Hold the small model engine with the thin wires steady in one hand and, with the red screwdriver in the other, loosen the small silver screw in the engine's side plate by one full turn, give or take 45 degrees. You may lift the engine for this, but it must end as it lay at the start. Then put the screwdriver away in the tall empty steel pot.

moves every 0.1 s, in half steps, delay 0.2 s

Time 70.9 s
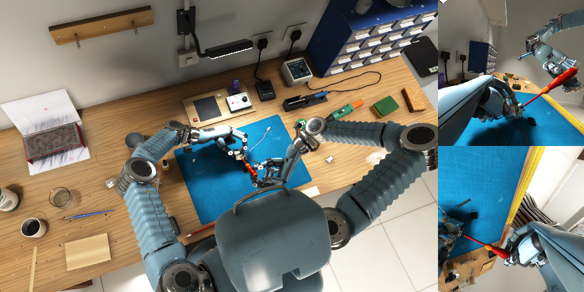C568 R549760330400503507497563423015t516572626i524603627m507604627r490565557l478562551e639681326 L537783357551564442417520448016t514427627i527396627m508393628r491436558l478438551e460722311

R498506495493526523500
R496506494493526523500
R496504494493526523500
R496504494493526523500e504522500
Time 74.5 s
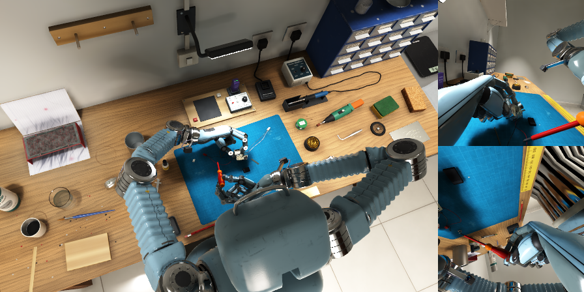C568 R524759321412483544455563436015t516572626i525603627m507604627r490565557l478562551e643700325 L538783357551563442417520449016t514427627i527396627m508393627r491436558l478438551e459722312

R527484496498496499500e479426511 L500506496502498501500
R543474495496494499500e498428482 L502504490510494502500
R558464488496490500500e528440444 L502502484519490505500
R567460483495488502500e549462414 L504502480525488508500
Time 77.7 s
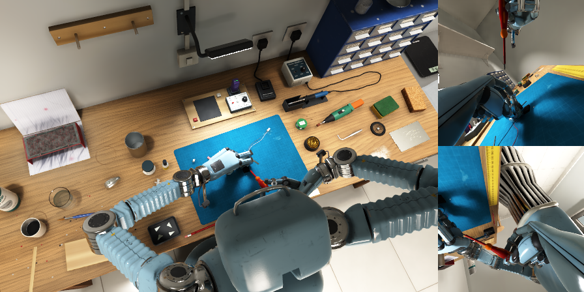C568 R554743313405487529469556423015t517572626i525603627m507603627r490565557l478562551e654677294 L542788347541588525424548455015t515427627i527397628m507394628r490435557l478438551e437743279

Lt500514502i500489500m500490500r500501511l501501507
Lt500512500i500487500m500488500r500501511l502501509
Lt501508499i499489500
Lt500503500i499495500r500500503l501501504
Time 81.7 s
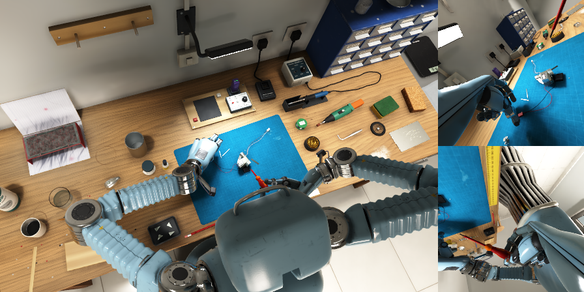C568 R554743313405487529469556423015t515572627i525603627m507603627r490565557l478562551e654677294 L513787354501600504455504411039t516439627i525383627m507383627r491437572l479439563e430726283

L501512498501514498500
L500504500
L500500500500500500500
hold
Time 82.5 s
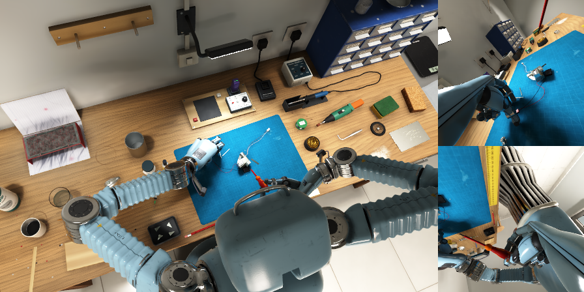C568 R554743313405487529469556423015t515572627i525603627m507603627r490565557l478562551e654677294 L513790354502600503443503418039t516439627i525383627m507383627r491437572l479439563e429722284

L500506500
L501506498
L501506498
L500502500
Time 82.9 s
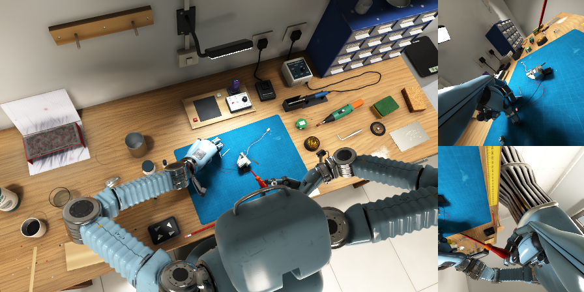C568 R554743314405487529469556423015t516572626i525603627m507603627r490565557l478562551e654677294 L513791354502600503443503418039t516439627i525383627m507383627r491437572l479439563e429723284

L500500500
hold
Rt501513495
hold
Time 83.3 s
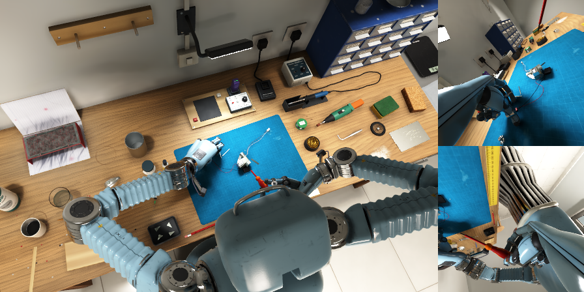C568 R554743314405487529469556423015t516572626i525603627m507603627r490565557l478562551e654677294 L513792354502600503443503418039t516439627i525383627m507383627r491437572l479439563e429723284

hold
Lt500496499i500505500m500505500
hold
Lt500495499i500505500m500505500
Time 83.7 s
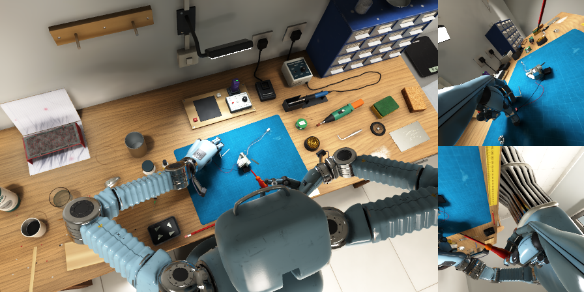C568 R554743313405487529469556423015t516572626i525603627m507603627r490565557l478562551e654677294 L513792354502600503443503418038t516439627i525384627m507384627r491437572l479439563e429723284

Lt500495500i500505500m500505500
Lt500495501i500505500m500505500
Lt500495500i500505500m500505500
Lt500495500i500505500m500505500
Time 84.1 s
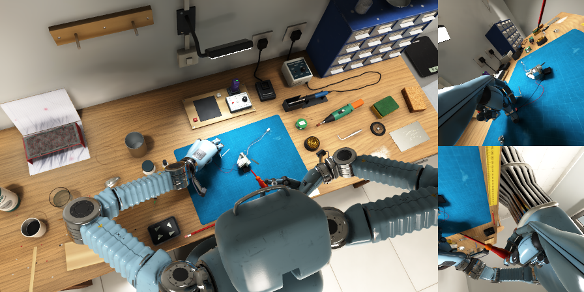C568 R554743313405487529469556423015t516572626i525603627m507603627r490565557l478562551e654677294 L513792354502600503443503418024t516432627i525391627m507391627r491437572l479439563e429723284

Lt500496499i500505500m500505500
Li500505500m500505500
Li500505500m500505500
Li500505500m500505500
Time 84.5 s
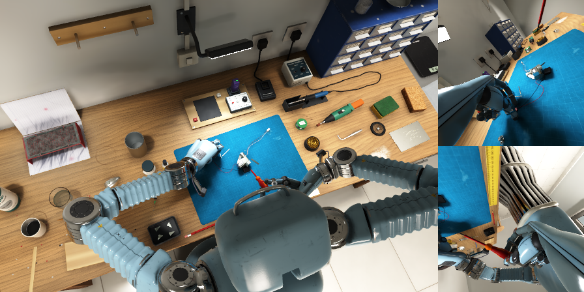C568 R554743314405487529469556423015t516572626i525603627m507603627r490565557l478562551e654677294 L513792354502600503443503418014t516427626i526396627m507397627r491437572l479439563e429723284

Li500505500m500505500
Lt500505502i500505500m500505500
L500502500t500504502i500505500m500505500
Lt500497499i500501500m500501500
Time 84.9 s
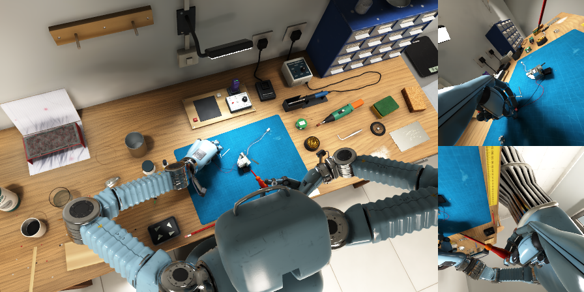C568 R554743313405487529469556423015t516572626i525603627m507603627r490565557l478562551e654677294 L513791354502600503443503418007t516426626i526402627m507403627r491437572l479439563e429723284

Lt500494497m500500499r500500498l501500498
Lt501492497i499500499m500501499r500501496l501500496
Li499502499
Lt500497500r500500496l501500496
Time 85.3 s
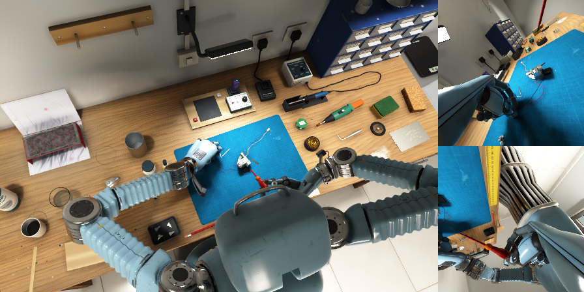C568 R554743313405487529469556423015t516572626i525603627m507603627r490565557l478562551e654677294 L513791354502600503443503418003t516423626i526404627m507405627r491437571l479439562e429723284

Lr500500496l501500497
Lt500499500l501500497
Lr499500497l500500497
Lt500498499i500501500m500502499r499500497l500500497
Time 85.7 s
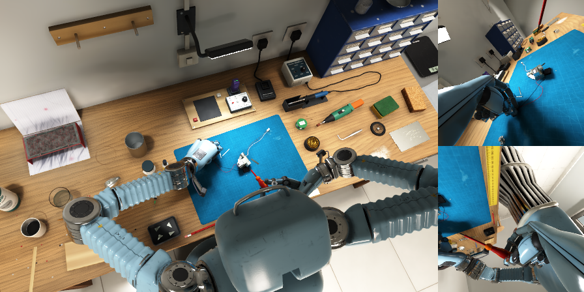C568 R554743313405487529469556423015t516572626i525603627m507603627r490565557l478562551e654677294 L513791354502600503443504418000t516420626i525405627m507405627r491438565l480439557e429723284

Li500502500r499500497l500499497
Lr500499497l500499497
Lr500499497
Ll500499498
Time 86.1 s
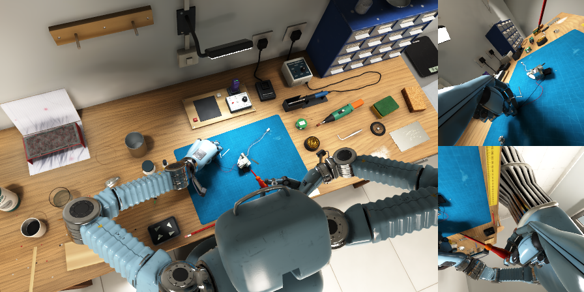C568 R554743313405487529469556423015t516572626i525603627m507603627r490565557l478562551e654677294 L513791354502600503443504418000t516419625i525406627m507406627r490438562l479438553e429723284

Lr499499498
Lr499498498
Ll501500499
hold
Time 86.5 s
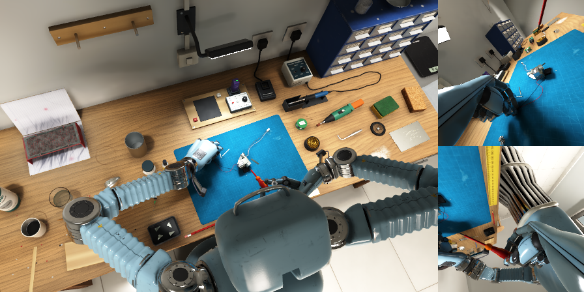C568 R554743313405487529469556423015t516572626i525603627m507603627r490565557l478562551e654677294 L513791354502600503443504418000t516419625i525406627m507406627r490437559l478437552e429723284

Lr500499499
L498500499
L498496499
L498492499
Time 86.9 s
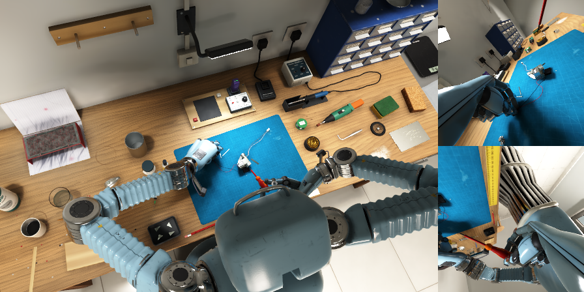C568 R554743313405487529469556423015t516572626i525603627m507603627r490565557l478562551e654677294 L513791354502600503443504418000t516419625i525406627m507406627r490436558l478437551e429723284

L500486500
L500486500
L500492500
Lt500506501m500500501r500501514l502502512
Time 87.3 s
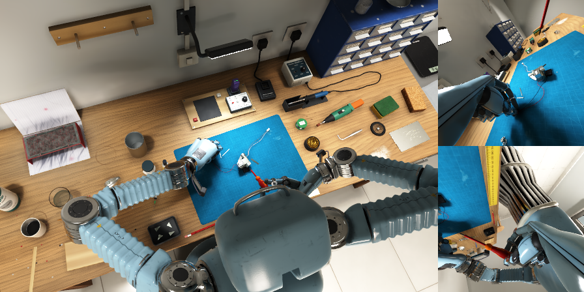C568 R554743314405487529469556423015t516572626i525603627m507603627r490565557l478562551e654677294 L513789354502600503443504418000t516419625i525407627m507407626r490436558l478437551e429721284

hold
Li501500501
Lt500502501
hold
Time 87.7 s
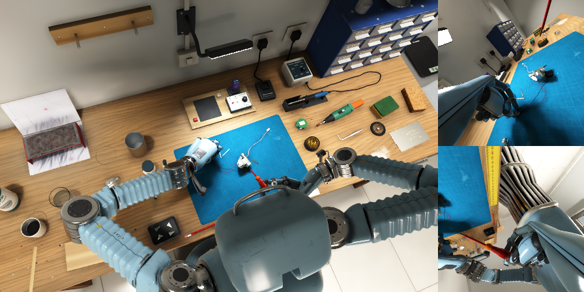C568 R554743314405487529469556423015t516572626i525603627m507603627r490565557l478562551e654677294 L513789354502600503443503418000t516424626i525407627m507406627r491437570l479440562e429721284

hold
Lt500503501i500501500m500501500
Li500499500m500499500
Lt500505501i500492500m500492500
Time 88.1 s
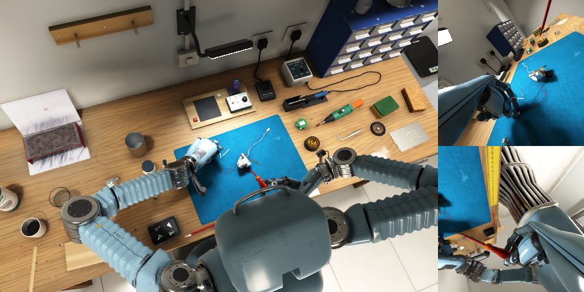C568 R554743314405487529469556423015t516572626i525603627m507603627r490565557l478562551e654677294 L513789354502600503443503418002t516425627i526407628m507407627r491437571l479440563e429721284

Li500485500m500485500
Lt500503500i500484500m500484500
hold
hold
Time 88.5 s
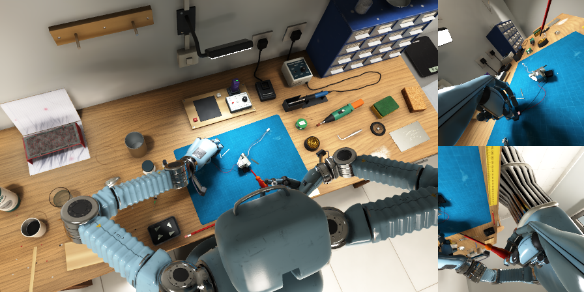C568 R554743314405487529469556423015t516572626i525603627m507603627r490565557l478562551e654677294 L513789354502600503443503418020t516430628i526394628m507393627r491437571l479440563e429721284

hold
Lt500504499
Lt500502499
Lt501499498
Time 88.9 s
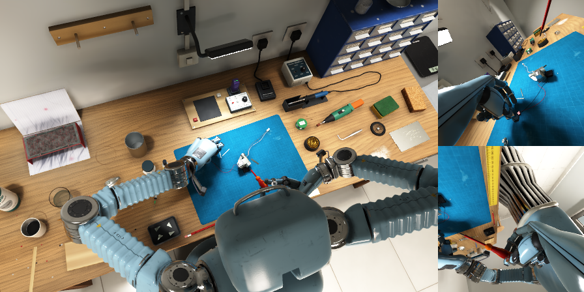C568 R554743314405487529469556423015t516572626i525603627m507603627r490565557l478562551e654677294 L513789354502600503443503418026t516432628i526389628m507389627r491437571l479440563e429721284

L501500498500494500500t501499499
L499500497497482501500e505518498
L499500497497474503500
L499500497497472501500
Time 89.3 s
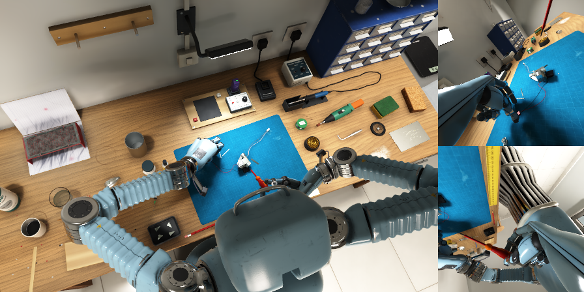C568 R554743314405487529469556423015t516572626i525603627m507603627r490565557l478562551e654677294 L513789353502600502446503416027t516433627i526389628m507389627r491437571l479439563e429722283

L499500497497472501500
L499500497497472501500
L499502497495472502500
L500502496495472502500
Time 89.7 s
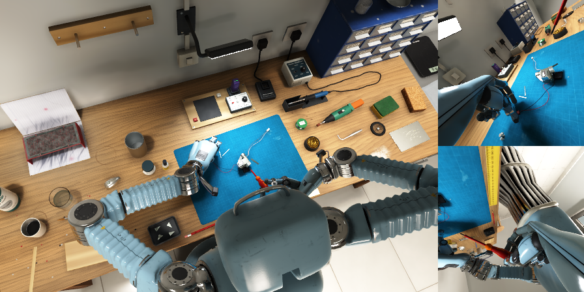C568 R554743314405487529469556423015t516572626i525603627m507603627r490565557l478562551e654677294 L512789353501600500468500405028t517433626i526389628m507389627r491437571l479439563e432730283

L499502497497478501500e517516511
L500506500
L500510500
L500510500
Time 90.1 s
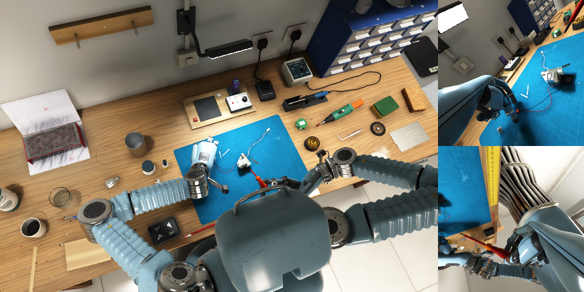C568 R554742313405487529469556423015t516572626i525603627m507603627r490565557l478562551e654677294 L512789352500600497483498401028t517433626i526389628m507389627r491437571l479439563e436734285

L500506500
hold
hold
hold
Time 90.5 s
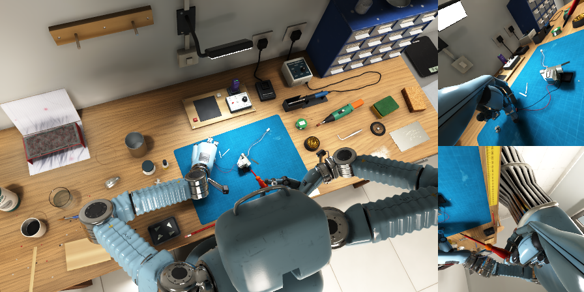C568 R554743314405487529469556423015t516572626i525603627m507603627r490565557l478562551e654677294 L512791352500600497483497402028t517433626i526389628m507389627r491437571l479439563e436735285

L499500480500496500500
L498500461499490502500
L497502452499488502500
L498502454500488500500
